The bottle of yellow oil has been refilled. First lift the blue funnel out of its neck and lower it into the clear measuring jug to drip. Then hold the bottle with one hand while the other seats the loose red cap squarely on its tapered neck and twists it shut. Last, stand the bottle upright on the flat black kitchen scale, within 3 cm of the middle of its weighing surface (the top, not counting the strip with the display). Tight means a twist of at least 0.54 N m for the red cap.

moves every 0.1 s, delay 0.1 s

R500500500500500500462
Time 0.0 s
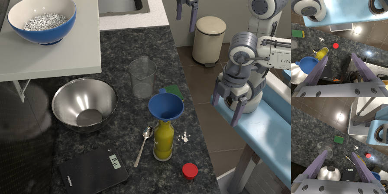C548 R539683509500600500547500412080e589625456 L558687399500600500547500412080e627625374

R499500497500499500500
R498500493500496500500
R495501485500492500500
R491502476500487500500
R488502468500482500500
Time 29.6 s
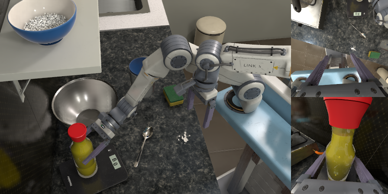C548 R437746399429534438434500575074e524663443 L540697404500600500451500587074e609630380

hold
hold
hold
R501502500
R501506500
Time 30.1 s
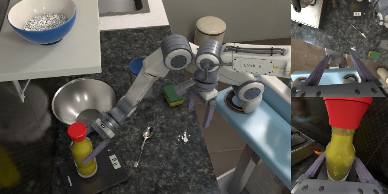C548 R437745399429534438434500575074e524663443 L540697404500600500451500587074e609630380

R501510500
R500511500
R500511500
R501509500
R501505500
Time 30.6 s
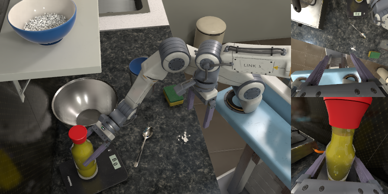C548 R437750399429534438434500575074e522666443 L540697404500600500451500587074e609630380

hold
hold
hold
R500500500500500500510
hold
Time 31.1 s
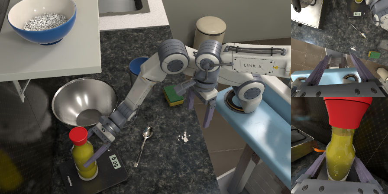C548 R437751399429534438434500575074e521667443 L540697404500600500451500587074e609630380

hold
hold
R501501501
R504499503
R508497507
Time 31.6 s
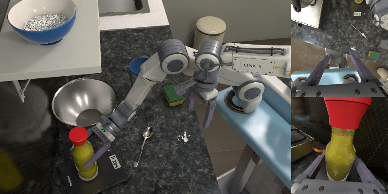C548 R437751399429534438434500575080e521667443 L540697404500600500451500587074e609630380

R515493514
R522489520
R529485526
R533483529
R533484529
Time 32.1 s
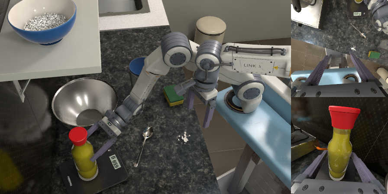C548 R444748405429534438434500575080e524662447 L540697404500600500451500587074e609630380

R531486527
R523489520
R516492514
R508496507
hold
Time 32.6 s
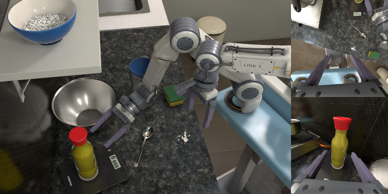C548 R455742415429534438434500575080e530653454 L540697404500600500451500587074e609630380

hold
hold
hold
hold
hold
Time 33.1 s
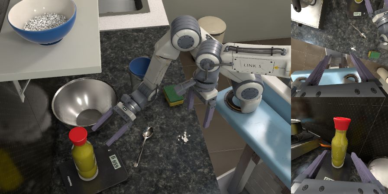C548 R456742416429534438434500575080e531653454 L540697404500600500451500587074e609630380

hold
hold
hold
hold
hold
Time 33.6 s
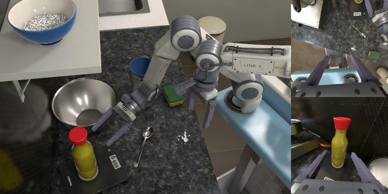C548 R456742416429534438434500575080e531653454 L540697404500600500451500587074e609630380

hold
hold
hold
hold
hold
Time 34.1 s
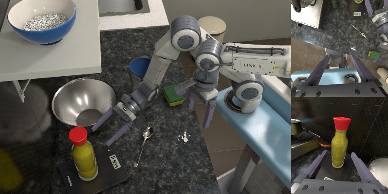C548 R456742416429534438434500575080e531653454 L540697404500600500451500587074e609630380

hold
hold
hold
hold
hold
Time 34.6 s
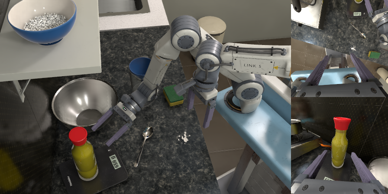C548 R456742416429534438434500575080e531653454 L540697404500600500451500587074e609630380

done
